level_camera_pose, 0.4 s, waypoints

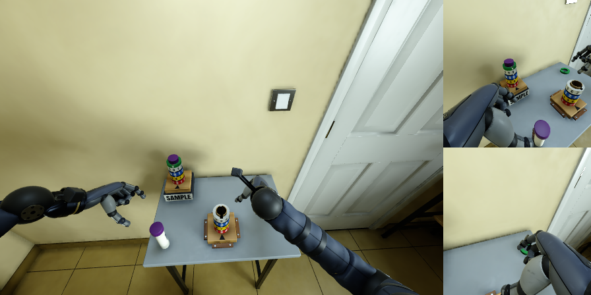R 85 529 376, -39 87 30, 60 -1 80, 50, tips 15 2 125, 15 91 126, 6 43 74, -10 41 66, -21 39 60. L -263 469 273, 50 86 -8, -15 -1 -99, 51, tips 15 -2 125, 15 -92 126, 6 -44 74, -10 -40 66, -22 -39 60. Base. Camera 685, 0 64 77, 100 0 0
R521632344461587530560499580050t500500500i500500500m500500500r500500500l500500500 L434617318550586492485499401051t500500500i500500500m500500500r500500500l500500500 B500500500

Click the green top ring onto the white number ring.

R540649363477587545589500546050
